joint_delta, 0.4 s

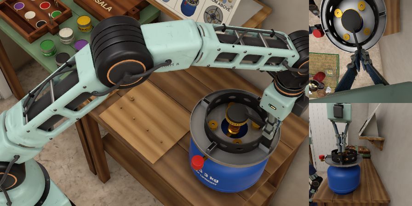R joints 30 43 0 68 0 69 -123, 560 -300 306, 0 1 -100, 100 5 0, 4. Torso joints 390. Camera -5 -518 1214, 38 43 -82, 73 -68 -2

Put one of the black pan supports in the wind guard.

R500502500506500492501496
